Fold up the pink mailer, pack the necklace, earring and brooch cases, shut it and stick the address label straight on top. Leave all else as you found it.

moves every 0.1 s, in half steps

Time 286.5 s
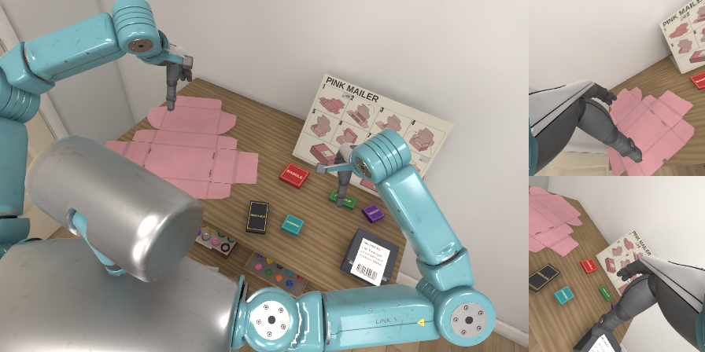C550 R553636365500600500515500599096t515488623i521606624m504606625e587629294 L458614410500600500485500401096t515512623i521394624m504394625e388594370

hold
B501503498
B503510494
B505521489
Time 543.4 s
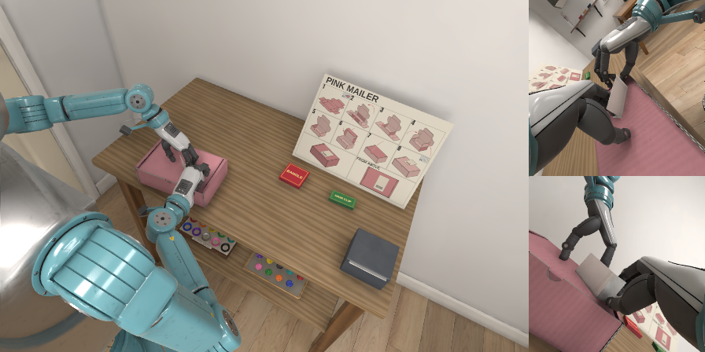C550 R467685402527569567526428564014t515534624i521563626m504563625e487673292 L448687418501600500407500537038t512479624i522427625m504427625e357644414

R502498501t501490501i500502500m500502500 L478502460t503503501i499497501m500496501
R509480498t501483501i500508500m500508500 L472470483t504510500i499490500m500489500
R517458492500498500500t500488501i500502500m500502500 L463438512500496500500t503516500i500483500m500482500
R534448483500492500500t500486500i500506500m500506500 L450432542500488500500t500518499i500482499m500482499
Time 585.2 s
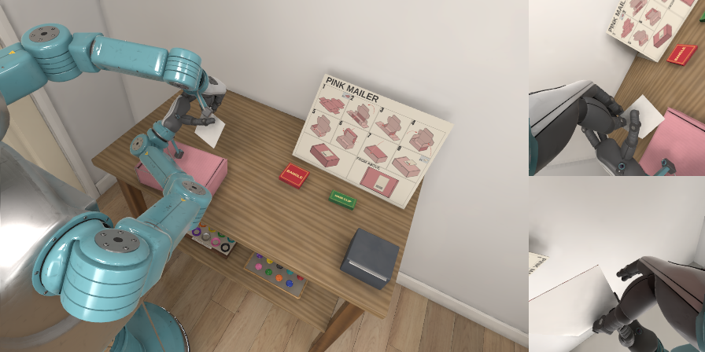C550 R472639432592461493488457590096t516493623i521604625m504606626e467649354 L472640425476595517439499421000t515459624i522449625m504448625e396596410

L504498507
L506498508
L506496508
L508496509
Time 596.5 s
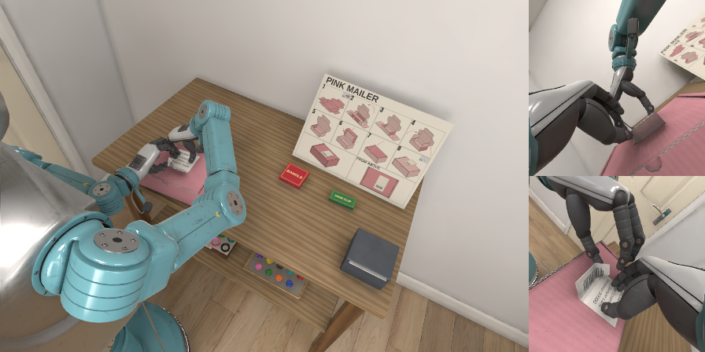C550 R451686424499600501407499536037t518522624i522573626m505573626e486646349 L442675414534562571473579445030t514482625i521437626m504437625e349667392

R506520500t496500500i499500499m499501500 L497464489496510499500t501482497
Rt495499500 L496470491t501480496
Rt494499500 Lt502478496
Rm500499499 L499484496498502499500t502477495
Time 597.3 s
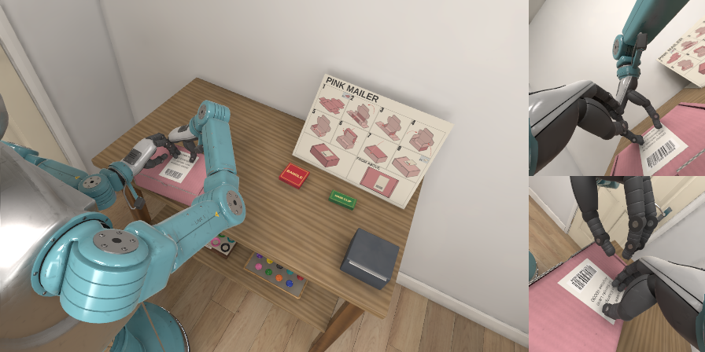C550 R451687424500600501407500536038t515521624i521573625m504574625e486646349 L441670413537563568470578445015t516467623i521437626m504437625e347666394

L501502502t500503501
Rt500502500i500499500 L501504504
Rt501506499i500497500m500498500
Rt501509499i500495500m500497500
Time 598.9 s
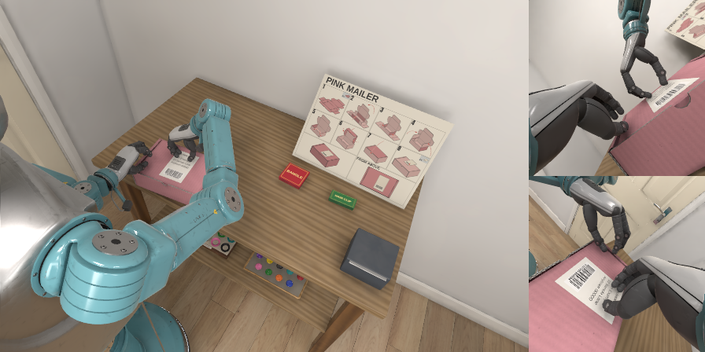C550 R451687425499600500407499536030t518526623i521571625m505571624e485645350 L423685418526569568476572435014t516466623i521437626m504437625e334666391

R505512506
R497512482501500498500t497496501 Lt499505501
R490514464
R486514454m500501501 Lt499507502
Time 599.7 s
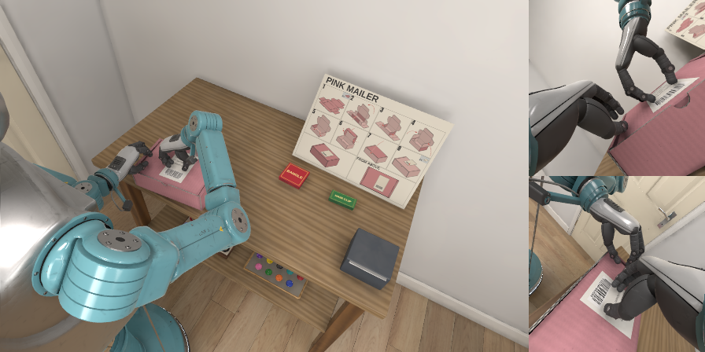C550 R446687413501600501406500535034t512523624i521572625m504572625e489652342 L423685418526569567476572435014t515466624i521437626m504437625e334666391

R488512457
R497512462 Lt499511502
R509512469 Lt499512502
R523510478
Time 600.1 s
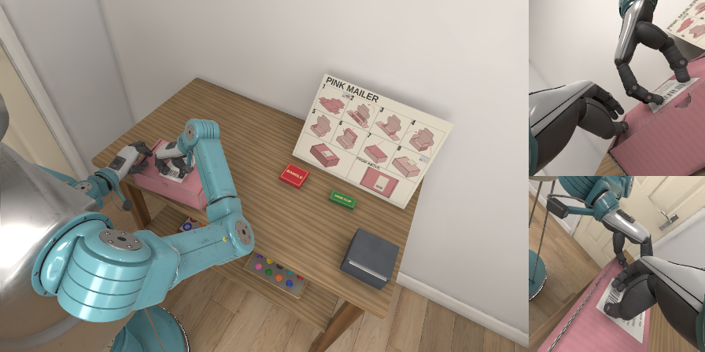C550 R446687407500600501406500535034t513524624i521572625m504573625e492656336 L423685418526569567476572435015t515467624i521437626m504437625e334666391

R530510490 Lt499513502
R529510507
R527510522t500497500i500501500 Lt499513502
R523510534 Lt499514502
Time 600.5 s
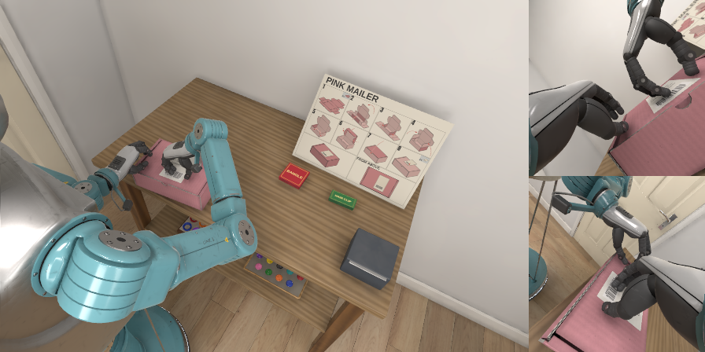C550 R451687409500600501406499535035t517523624i521572625m505572625e493655336 L423685418526569568476572435016t515467624i521437626m504437625e334666391

R517510526t498496501m499500501
Ri500501501m499501501 Lt499514502
R505510504t497497501 Lt499515502
R501502502500500500500t496497500m499502501 L501502502500500500500
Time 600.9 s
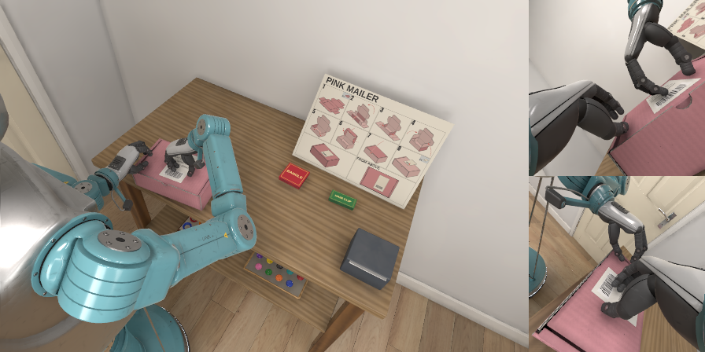C550 R452687411500600500406500535036t517521625i521573625m504572625e493653338 L423685419526569568476573435016t515468624i521437626m504437625e334666391

Rt496497500
Rt497497500m500502501 Lt499514502
Ri501500500m500502501 Lt499513502
Rt499499500m500503501
hold
R508506515 L499510498
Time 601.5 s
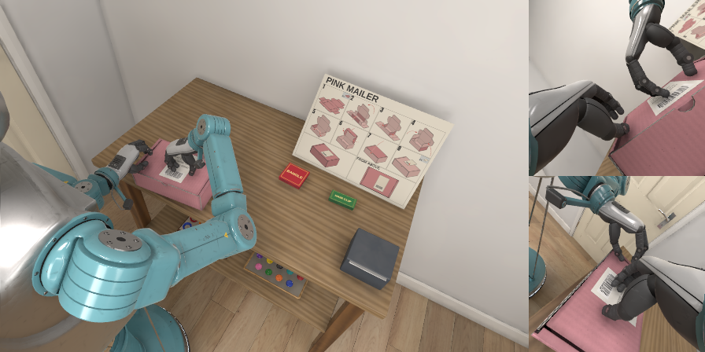C550 R452687411500600501406499535039t514519625i522573626m504572625e493653338 L423684419526568568477573436019t515471624i521437626m504437625e334666391

R517512536498500499500t500501500i499500500 L498516493497502503500t499512502
R519514547 L498516493496502505500
R521514548 L499514498
R522514546t498501499m500503501 Lt498515502
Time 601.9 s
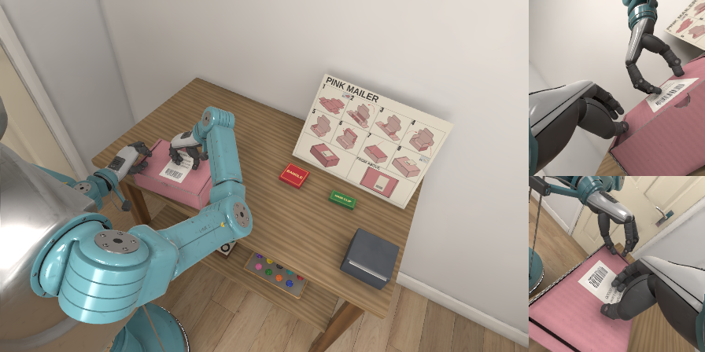C550 R454687419499600500406499535038t517520625i521573626m504573625e490649345 L423685418526569567475572435015t516467624i521437626m504437625e334666391

R522516544t497501499 Lt498516502
R518516532
R512516516 Lt498517502
Rt498500500 Lt498518502
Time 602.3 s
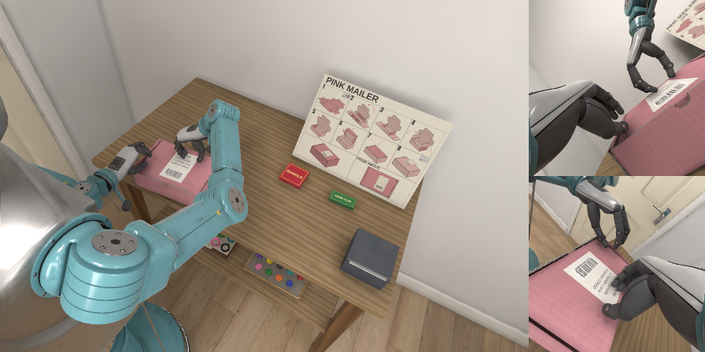C550 R456687425498600500406498535037t515521624i521573626m504573625e487644350 L423685418526569567475572435015t516467624i521437626m504437625e334666391

hold
Rt498498500i500503499m500504501 Lt498520502i500499500m500499500
R517490499499504496500t497491500i500509499m499511501 L495494503t498527501i500493500m500493500
R532452491t497484500i500517499m499518501 L487472509i500495500m500495500
R549430477498510499500t500481500i500518500m499520499 L473458521498506501500t497527500i500494500m500494500
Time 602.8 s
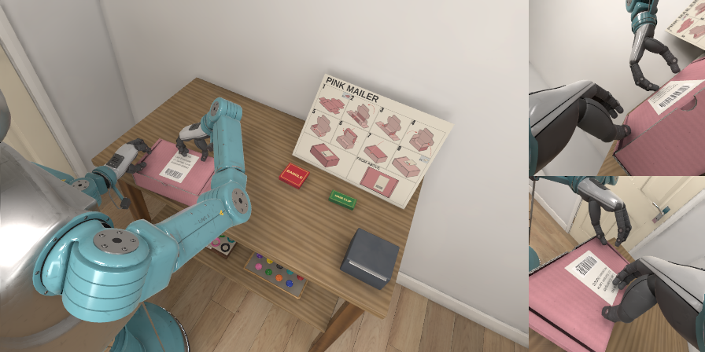C550 R460683424500600500407500536053t513514624i521581625m504583626e490644349 L422683419525570567475572435033t515480625i521432626m504432625e333666392

R566438461500516500500t502482500i500516500m500516499 L459454534499512502500t498524498i500492500m500492500
R579454452500520500500t503485500i500512501m501514499 L451454546500516500500t500508499i500487500m500487500e422432540
R584458449500522500500t502485499i500513499m501511500 L447456553500518500500t501501500i500484500m500484501e413416539
R586458450498524499500i500509499 L446456557498520499500t501500500i500482499m500482500
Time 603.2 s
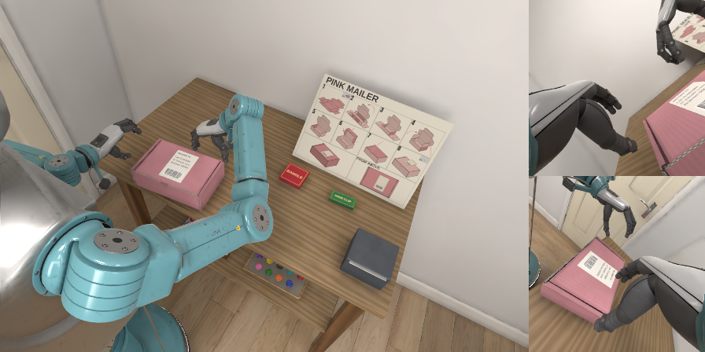C550 R475671415500600501413500549093t515493624i521600625m504602625e502644339 L412673427532571563468571437064t514499624i521420626m504420625e317652399

R581460451498522499500t500495499m500504500 L444458555498520501500t501506500i500482500m500482500
R558472465500516500500 L460470538499514502500t501512499i500482499m500482499
R525488485 L482488518500506500500t501512499i500486499m500485500
R505500497
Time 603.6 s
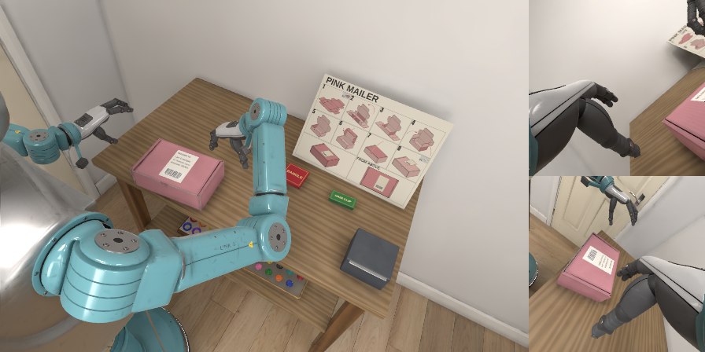C550 R487665408500600501419500559096t515488623i521605624m504606625e509643331 L404667435538571559461570440096t515509624i521397625m504398625e304638401

hold
Lt500501500
L501500498
hold
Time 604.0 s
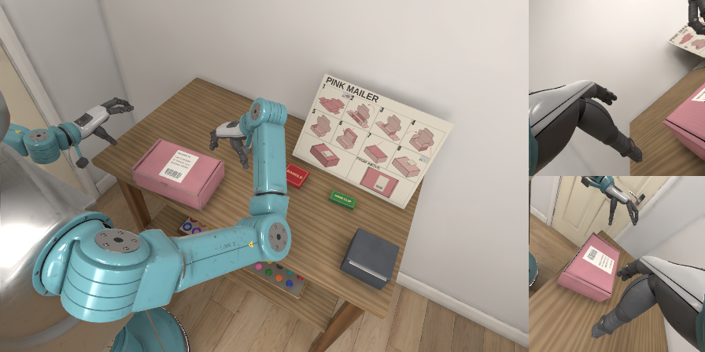C550 R487665408500600500419500558096t515488623i521605624m504606625e509643331 L404667435538571559461570440096t515512623i521394624m504394626e304638401

hold
hold
hold
hold
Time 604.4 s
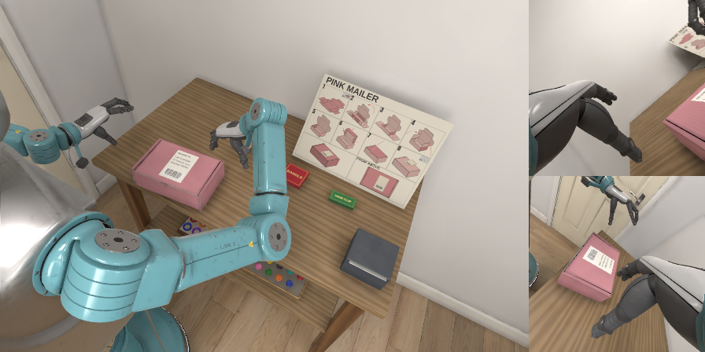C550 R487665408500600500419500558096t515488623i521605624m504606625e509643331 L404667435538571559461570440096t515512623i521394624m504394626e304638401

hold
hold
hold
hold
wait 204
done
